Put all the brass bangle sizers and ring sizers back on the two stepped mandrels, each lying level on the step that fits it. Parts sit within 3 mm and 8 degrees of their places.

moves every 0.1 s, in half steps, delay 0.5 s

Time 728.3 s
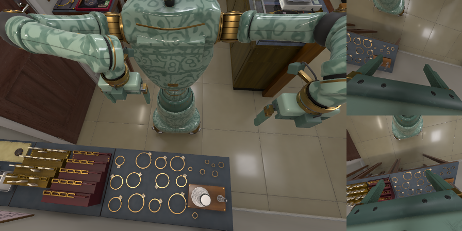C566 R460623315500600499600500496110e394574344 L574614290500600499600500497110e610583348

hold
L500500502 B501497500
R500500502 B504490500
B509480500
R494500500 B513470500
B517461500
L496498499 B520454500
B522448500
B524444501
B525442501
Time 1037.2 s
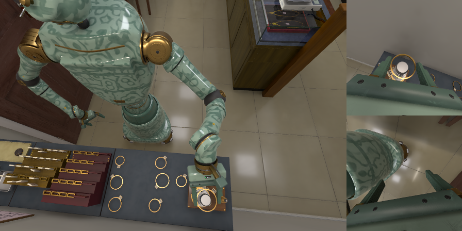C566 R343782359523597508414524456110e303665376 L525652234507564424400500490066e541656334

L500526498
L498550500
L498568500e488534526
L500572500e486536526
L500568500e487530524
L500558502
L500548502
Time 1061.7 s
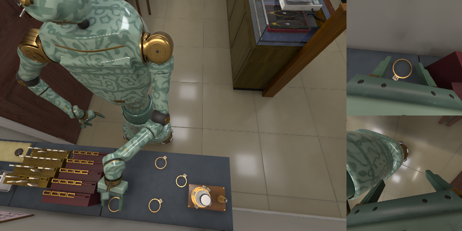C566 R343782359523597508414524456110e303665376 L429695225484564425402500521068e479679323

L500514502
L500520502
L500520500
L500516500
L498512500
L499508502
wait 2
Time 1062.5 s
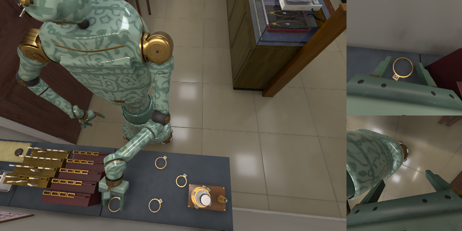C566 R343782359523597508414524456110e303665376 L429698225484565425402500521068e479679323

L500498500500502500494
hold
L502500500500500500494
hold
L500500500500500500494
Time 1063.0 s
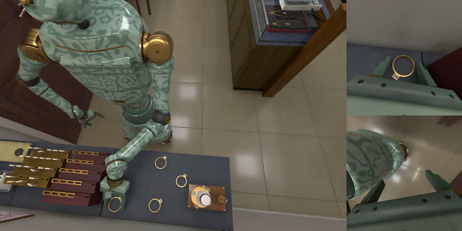C566 R343782359523597508414524456110e303665376 L429701225484564425402500521068e480679324

hold
hold
hold
L502484501
L511468501500498500500
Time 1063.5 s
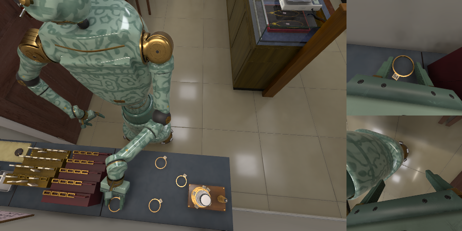C566 R343782359523597508414524456110e303665376 L429701225484564425402500522058e480679324

L533448502498494500500e505502503
L557436506500492500500e516504506
L576430507500492500500e526504504
L586434507500492500500e532502502
L591436508500490500500e531500500
L593436507500490500500e531496498
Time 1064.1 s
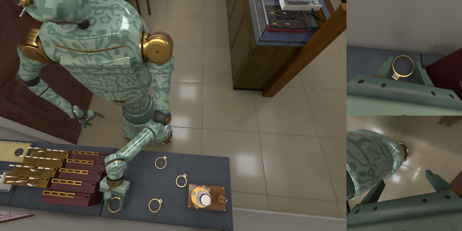C566 R343782359523597508414524456110e303665376 L430697225484564425402500521057e480679324

L593438507500492498500e530494495
L591440508500492498500
L593440507500490500500
L595440507500490500500
L595442509502490500500e528484487
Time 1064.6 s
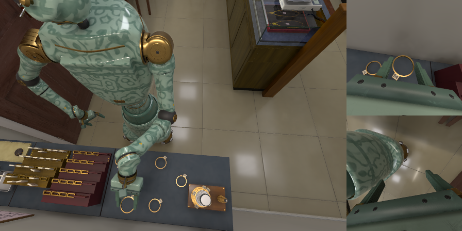C566 R343782359523597508414524456110e303665376 L452679227490564424401499513057e487680325

L595442509500490500500e525484485
L597446508500490500500e529482484
L599450508500490498500e533480485
L601456509500488498500e536480489
L602468511500488500500e540482496
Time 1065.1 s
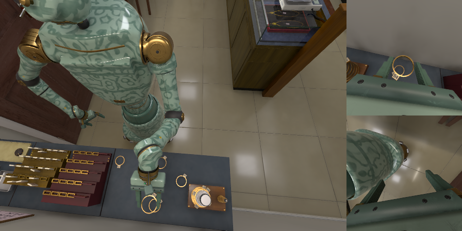C566 R343782359523597508414524456110e303665376 L474665230495564423400500506057e496678323

L597484508500490500500e543486506
L591496508500492500500e541492514
L574506508500494500500e535498518
L555510507e527500518
L536514503e518502514
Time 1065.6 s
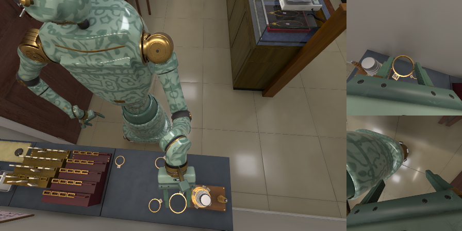C566 R343782359523597508414524456110e303666376 L503650233503564423400500496057e504673319

L521512503
hold
hold
hold
hold
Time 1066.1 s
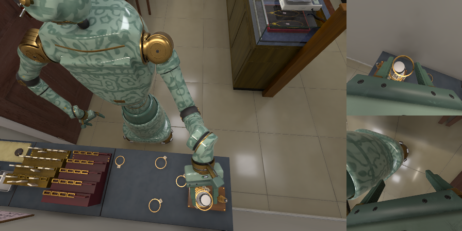C566 R343782359523597508414524456110e303665376 L523651235507564424400499490057e514671323

hold
L500510498
L497524497
L498542499
L500554500
L500554500e493522529
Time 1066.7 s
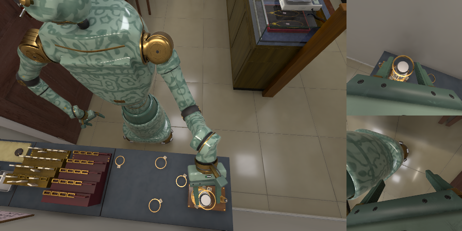C566 R343782359523597508414524456110e303665376 L525652235507564424400500490057e516671324

L500546500e490520525
L500536502
L500528502
L500522502
L500520502
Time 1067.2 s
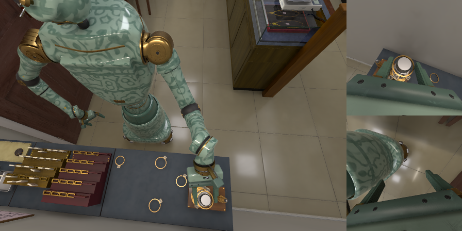C566 R343782359523597508414524456110e303665376 L524662234507564424400500490057e515675329

L500516500
L500510500
L500506500
hold
hold
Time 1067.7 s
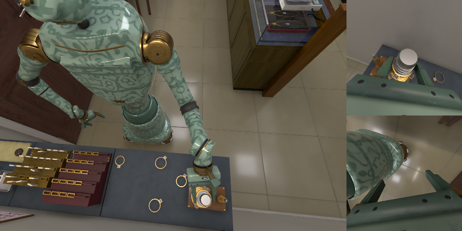C566 R343782359523597508414524456110e303665376 L524670234507564424400500490057e514678334

hold
hold
L500500500500500500510
L500500500500500500508
hold
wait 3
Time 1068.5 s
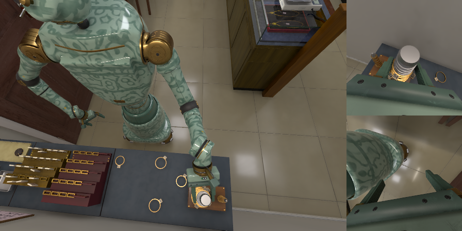C566 R343782359523597508414524456110e303665376 L524673234507564424400500490057e514679336

L499492513
L495486528
L484486550500504500500e497514528
L472490567500510500500e494520543
L456502577500518500500e496524559
L444516578500522500500e497524569
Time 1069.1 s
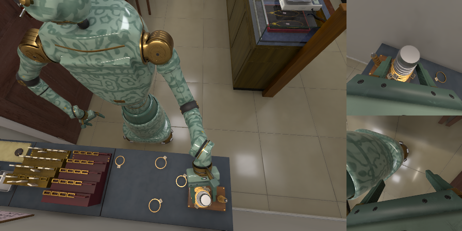C566 R343782359523597508414524456110e303665376 L524673234507564424400500491065e514679336

L436526574502524500500e494522574
L431532569502528500500e490518575
L423536561500530500500e487516569
L418538552500532502500e483514562
L415542540500532502500e486508551
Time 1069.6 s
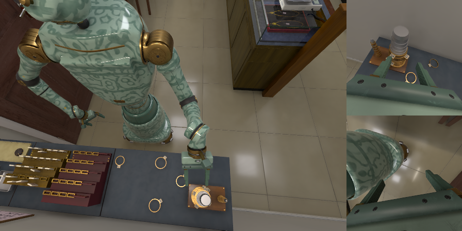C566 R343782359523597508414524456110e303665376 L516671250500564423400500500065e514683345

L413542530500532500500e515496542
L421542522500530500500e541484531
L434542517500526502500e548478519
L453542512500520502500e540480512
L471538507500512500500e531484509
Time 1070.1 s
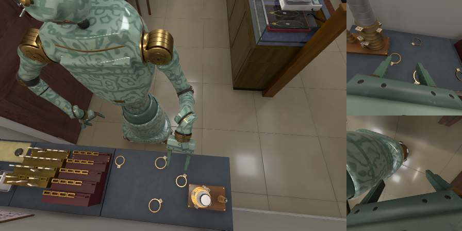C566 R343782359523597508414524456110e303666376 L499679265483564425403500522065e510688364

L486530503500506500500e524486506
L496518501e517490504
L500508500
hold
hold
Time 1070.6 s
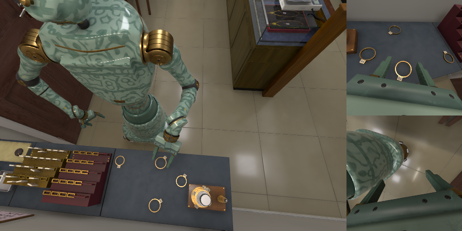C566 R343782359523597508414524456110e303666376 L480691270465564432411500545065e517685372

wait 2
L500508500e508496500
L500516500e513492501
L500520500e513492503
L502522500e511492503
L502520500e513492501
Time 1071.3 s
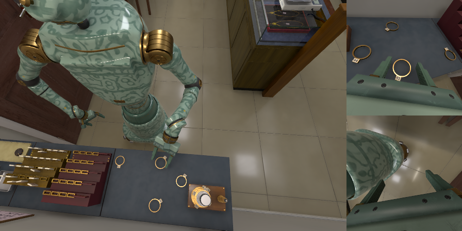C566 R343782359523597508414524456110e303665376 L478695271463564432412500548065e521683373

L500514500e514492498
L500508500e514490497
Le514490497
L500500500
hold
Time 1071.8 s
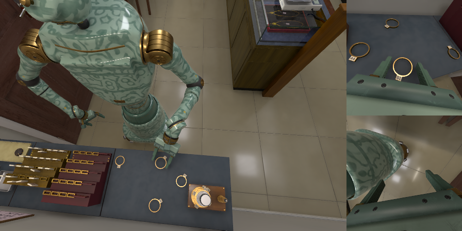C566 R343782359523597508414524456110e303665376 L478700270464564432412500548065e524682373

hold
L500498502500500500494
hold
hold
L500500500500500500494
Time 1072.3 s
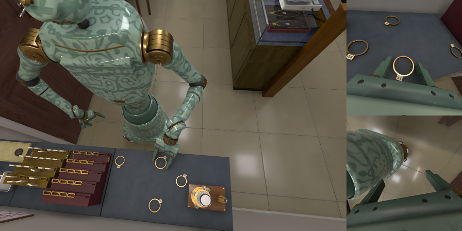C566 R343782359523597508414524456110e303665376 L478702270464564432412500548065e527680373

hold
L500500500500500500494
hold
hold
hold
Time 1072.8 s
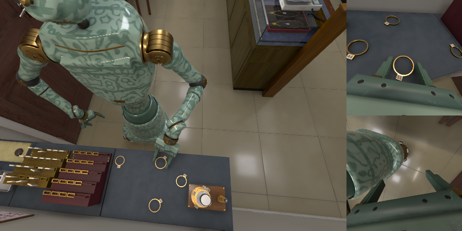C566 R343782359523597508414524456110e303665376 L478702270464564432412500548055e527680373

hold
L500486500e516490490
L501470498500498500500e536476479
L514450488502492500500e549462465
L530432478500486502500e541464459
L542422469500482500500e530472457
L546422463500480500500e521478453
L551422458500480500500e518476450
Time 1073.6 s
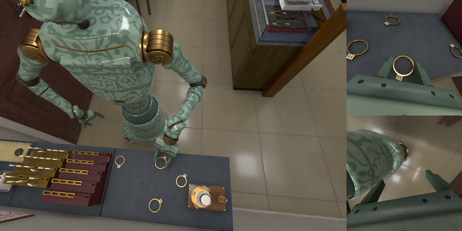C566 R343782359523597508414524456110e303666376 L478701270464564432412500548054e528679372

L555424455500478500500e518472448
L555424455500478500500e515470447
L555424457500476500500e513468447
L557428457500474498500e511466446
L559432454500472498500e509466444
